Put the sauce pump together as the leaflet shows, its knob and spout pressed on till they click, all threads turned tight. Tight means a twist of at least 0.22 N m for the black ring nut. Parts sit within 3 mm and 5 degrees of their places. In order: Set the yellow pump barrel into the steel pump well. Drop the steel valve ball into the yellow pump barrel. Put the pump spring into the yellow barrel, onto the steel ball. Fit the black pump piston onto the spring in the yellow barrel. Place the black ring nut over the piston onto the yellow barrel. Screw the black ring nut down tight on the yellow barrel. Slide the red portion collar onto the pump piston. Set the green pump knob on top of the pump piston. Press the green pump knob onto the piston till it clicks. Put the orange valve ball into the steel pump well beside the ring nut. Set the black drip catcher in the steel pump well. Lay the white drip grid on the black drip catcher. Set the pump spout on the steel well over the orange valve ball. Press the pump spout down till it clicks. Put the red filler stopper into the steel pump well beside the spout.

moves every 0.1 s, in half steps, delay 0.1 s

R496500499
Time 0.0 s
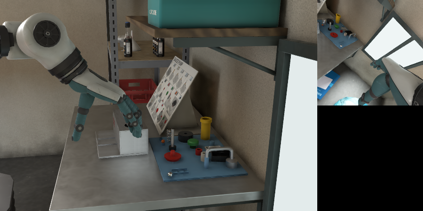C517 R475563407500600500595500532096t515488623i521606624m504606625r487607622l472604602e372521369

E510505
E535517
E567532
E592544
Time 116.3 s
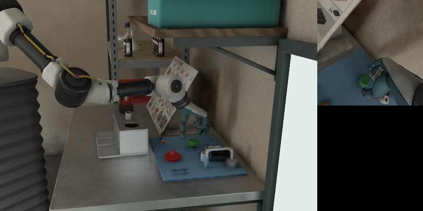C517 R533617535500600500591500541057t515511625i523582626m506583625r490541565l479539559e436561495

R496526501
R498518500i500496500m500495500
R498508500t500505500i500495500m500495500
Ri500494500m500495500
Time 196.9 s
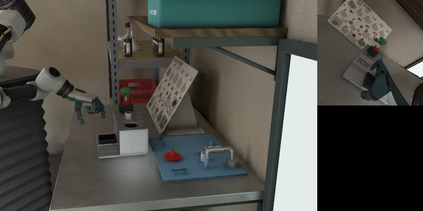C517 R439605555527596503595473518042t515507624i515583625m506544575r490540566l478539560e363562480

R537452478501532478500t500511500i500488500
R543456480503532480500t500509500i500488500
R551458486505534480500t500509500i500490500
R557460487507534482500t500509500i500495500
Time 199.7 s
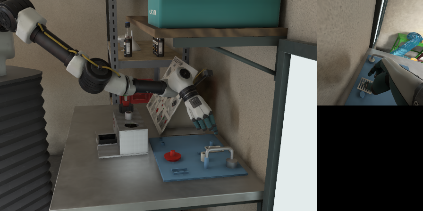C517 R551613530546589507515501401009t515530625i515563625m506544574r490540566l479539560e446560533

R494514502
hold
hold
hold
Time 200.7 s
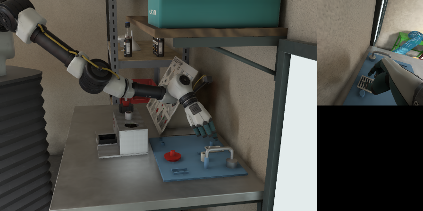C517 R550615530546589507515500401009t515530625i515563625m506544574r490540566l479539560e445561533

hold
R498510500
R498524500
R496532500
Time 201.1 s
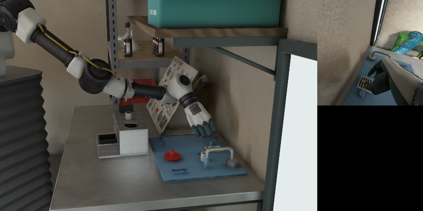C517 R551617530546589507515500401009t515530625i515563625m506544574r490540566l479539560e446561536

R496528500500502498500t500507500i500495500
R496522498
R494516500i500495500
Rt500506500i501495500
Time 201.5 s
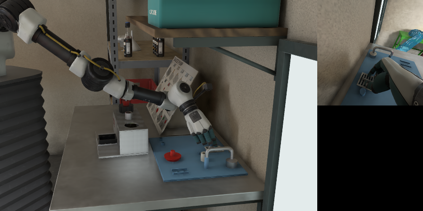C517 R551624530547588507514500401000t515536625i516559626m506544574r490540566l479539560e447560542

Rt500505500i501495500
R494496498t500505500i501494500
Ri500496500
Rt500506498i500495498m500500499r500500499l500500499
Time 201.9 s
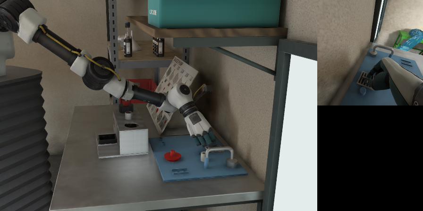C517 R551624530547588507514500401000t515539625i516555627m506544574r490540566l479539560e447560543

Rt501511496i502491496m500500497r500500497l500500497
Ri502491496l501500497
Rt501511496i502489496m500500497r500500497
Rt500510497m500500497r500500497l501501497
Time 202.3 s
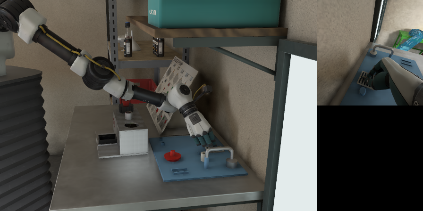C517 R551624530547588507514500401000t515541624i517555626m506544571r490540564l479539557e447560543

Rm500500497r500500497
hold
R494494500m500500497r500500497l500500498
hold
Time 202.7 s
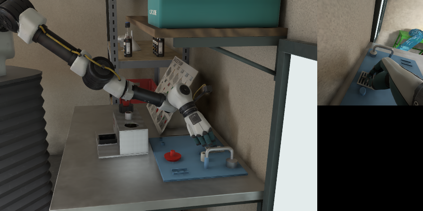C517 R551624530547588507514500401000t515541625i516555626m506544568r490540561l479540555e447560542

hold
R494494498t501510497m500500497r500501498l500501498
hold
hold
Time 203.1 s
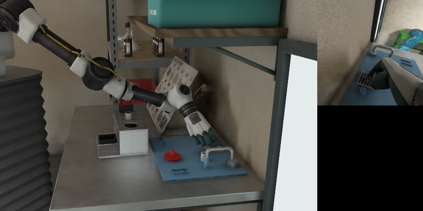C517 R551624530547588507514500401000t515541625i516555626m506544565r490541558l479541552e446560542

R496474500m500501498r499501498l500501499
R494452502
R486432511498496500500
R477426521498494500500r500502499
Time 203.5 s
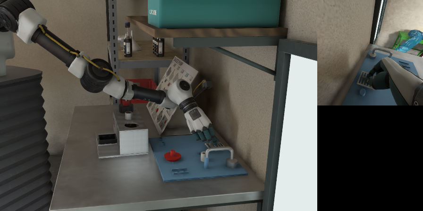C517 R550617530547588507515500401000t515541625i516555626m506545563r490542556l478542551e445561534

R464424536496492500500
R448430553494488498500
R435440563492484498500
R423446568492480498500
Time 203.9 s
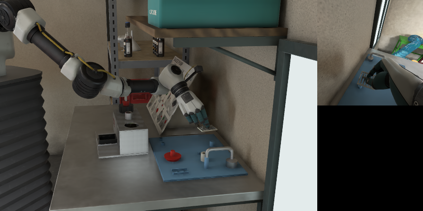C517 R541603540547588507523495403000t515541625i516555626m506545563r490543556l478542551e442562521

R415456566490478500500
R411464560490478500500
R403468555490478498500
R398474545488476499500
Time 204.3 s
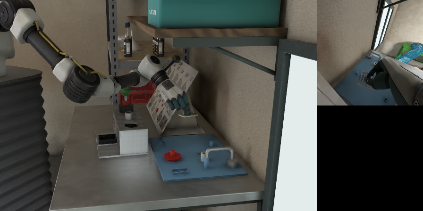C517 R520595553547588508539487409000t515541625i516555626m506545563r490543556l478542551e437563512

R394478535488476499500
R391482523488476499500
R387484513488476499500
R386486504488476499500
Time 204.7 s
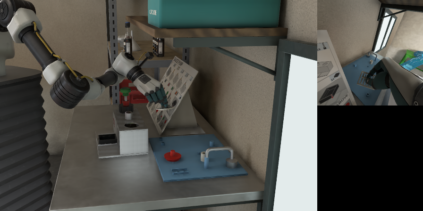C517 R498592556547588508553479418000t515541625i516555626m506545563r490543556l478542551e429565503

R386490498490478498500
R387494491492480498500
R387496485492482498500
R387498481492486500500
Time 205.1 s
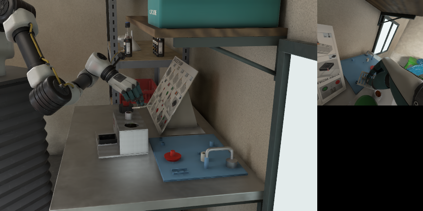C517 R478591554547588509563474427000t515541625i516555626m506545563r490543556l478542551e413569494

R389500477496492500500
R389504475500498500500
R403510475506510502500
R421514480512522501500
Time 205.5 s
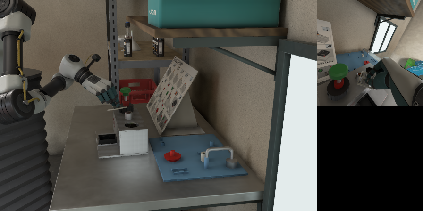C517 R454592547546588509562475426000t515541625i516555626m506545563r490543556l478542551e382577494

R445518489516530503500
R470522493518534503500
R488524499518534505500
R496526500518534505500
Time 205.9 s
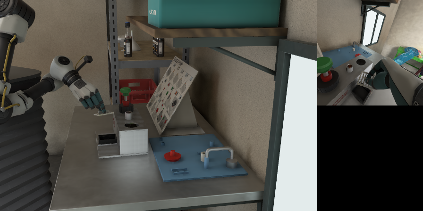C517 R448597545546588510544487411000t515541625i516555626m506545563r490543556l478542551e371580500

R500536502518534505500
R506548506518534503500
R506558506514528503500
R504562506510518502500
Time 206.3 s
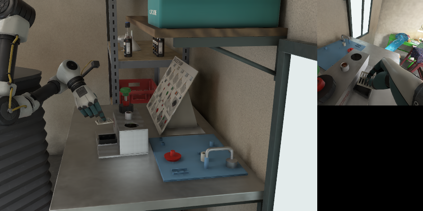C517 R450606545546588510526498403000t515541625i516555626m506545563r490543556l478542551e375582503

R502554504504508502500
R500534502
R500516502
R498508502500500500500
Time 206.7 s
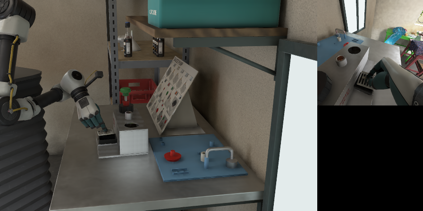C517 R450614545546588510522500402000t515541625i516555626m506545563r490543556l478542551e374583503

R498504504
hold
R500500502
R500498502
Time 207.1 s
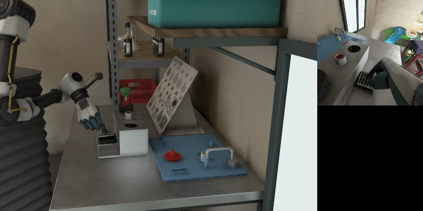C517 R450615546546588511522500402000t515541625i516555626m506545563r490543556l478542551e374583504

hold
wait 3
R502500506
hold
R502500504
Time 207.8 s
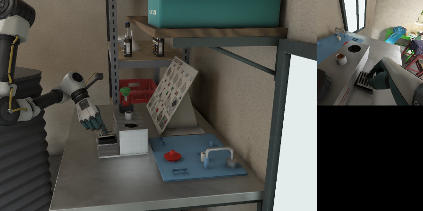C517 R450615546546588511522500402000t515541625i516555626m506545563r490543556l478542551e374583504

hold
hold
hold
R502500504500506504500
R506504506500510506500
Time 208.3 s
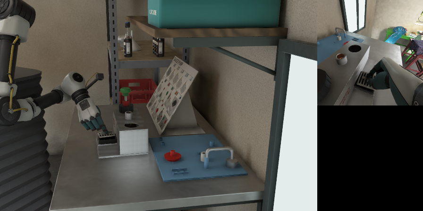C517 R450616546546588510522500402000t515541625i516555626m506545563r490543556l478542551e375583504

R508504506498510508500
R504506504498508506500
R502510504t502510497
R500514502t502508498i501492498
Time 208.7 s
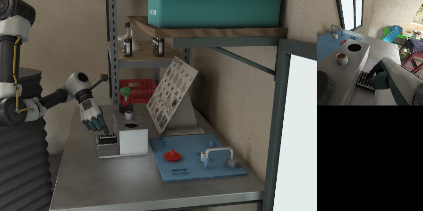C517 R452617546542590507515501401000t515541625i516555626m506545563r490543556l478542551e379584506

Rt500503499i500497499
R498508502t500499500i500501500
Rt500497500i500503500
Rt499495500i499506500
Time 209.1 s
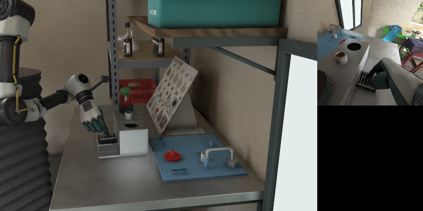C517 R452618546543590507515500401000t515540625i516555626m506545563r490543556l478542551e379584506

Rt499490499i498510499m500499505r500498504l500499501
Rt499489499i498511500m500499504r500499503l501498505
Rt499490499i498511500m500499508r500498507l500499504
Rt500492500i498510501m500500504r500500504l500499503
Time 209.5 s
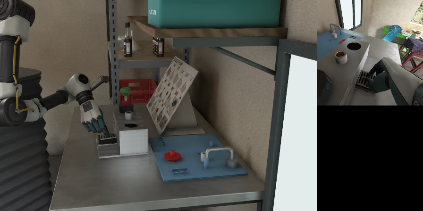C517 R452619546543590507515501401004t515533623i516559624m506544567r490542559l479540554e379584506

Rt500499500i499505501m500500507r500499506l500499505
Rt501507499i501494499m500500502r500499503l501499503
Rt501510499i501491499m500500498r500500498l501501499
Rm500500497r500500497l501501497
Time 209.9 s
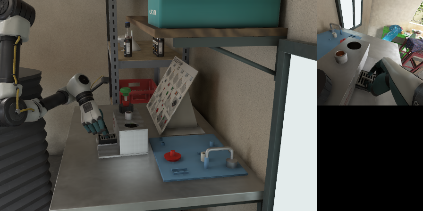C517 R452619546542590507515501401003t515535623i516561624m506544572r490541564l479539558e379584506

Rm500500497
Rm500500497r500500497l500501498
Rm500500497l500500498
Rm500500497
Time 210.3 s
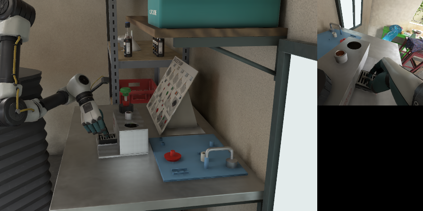C517 R452619546542590507515501401000t516539622i516557624m507544568r490541561l479540555e379584506

Rt500499501i500502501m500500497r500501498l500501498
Rm500500499r500501499l500501500
Rm500500501r500501500l500500501
R498498502i500499500r500500501
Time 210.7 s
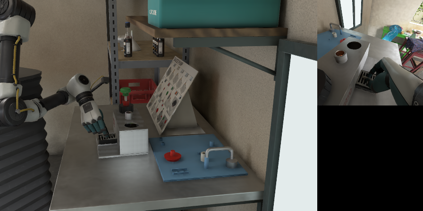C517 R452619546542590507515501401000t516539623i516559624m507544566r490542559l478541553e379584506

R496498502t500501500
Rt500502499i500497499
R498496502t500503499i500497499m500500499r500500499l500500499
hold
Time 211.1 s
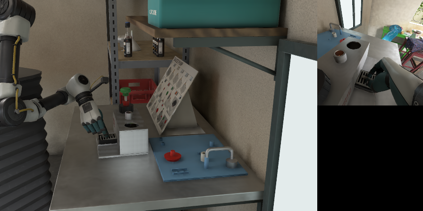C517 R451619546542590507515501401000t516540623i516557624m507544567r490542559l478540554e378584506

Rt500501500i500499500
hold
Rt500500499i500501500m500500501r500500501l500500501
Rt500499500i500501500
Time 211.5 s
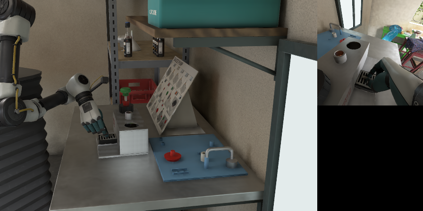C517 R451619546542590507515501401000t516540623i516557624m507544566r490542559l478540553e378584506

hold
R498500502
Ri500499500
Rt500496501i500501501m500500502r500500502l500500502
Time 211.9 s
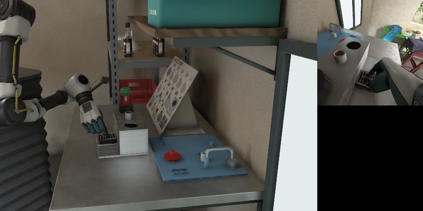C517 R451619546542590507515501401000t516538623i516558624m507544567r490541560l478540555e378584506

Ri500502501l501499502
Rt500501501i500499501m499500507r500499506l501499505
Rt499502501i500497501
hold
Rt499504500i500495500
